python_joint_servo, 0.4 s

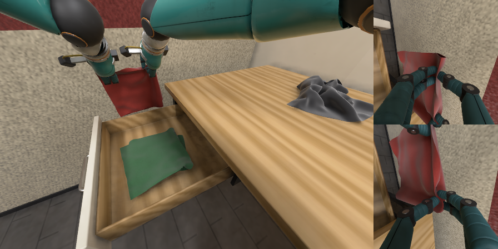R joints 81 -3 -56 34 38 -35 30, 673 197 910, 66 45 -60, 52 31 80, 0, tips 0 -1 143, 12 11 148, -12 14 144. L joints 87 57 -101 99 32 -73 -65, 608 309 907, 68 41 -60, 52 31 80, 0, tips 0 11 145, 12 -5 146, -12 -6 146. Torso joints 486. Base. Head 5 40. Camera 193 8 1052, 76 7 -64, 9 -100 0
right.servo_j([1.420, -0.056, -0.978, 0.601, 0.662, -0.611, 0.524])
right.gripper.move(0.000)
right.move_thumb(0.000, -0.001, 0.143)
right.move_index(0.012, 0.011, 0.148)
right.move_middle(-0.012, 0.014, 0.144)
left.servo_j([1.523, 0.997, -1.757, 1.725, 0.558, -1.269, -1.131])
left.gripper.move(0.000)
left.move_thumb(0.000, 0.011, 0.145)
left.move_index(0.012, -0.005, 0.146)
left.move_middle(-0.012, -0.006, 0.146)
torso.move(0.486)
base.move(0.000, 0.000, 0.000)
head.move(0.089, 0.700)

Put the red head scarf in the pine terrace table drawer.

right.servo_j([1.327, 0.052, -1.040, 0.856, 0.602, -0.739, 0.648])
right.move_thumb(0.000, 0.012, 0.135)
right.move_index(0.012, -0.009, 0.139)
right.move_middle(-0.012, 0.010, 0.143)
left.servo_j([1.490, 0.982, -1.758, 1.787, 0.567, -1.311, -1.077])
left.move_thumb(0.000, -0.008, 0.136)
left.move_index(0.012, 0.009, 0.139)
left.move_middle(-0.012, 0.009, 0.139)
head.move(0.087, 0.700)
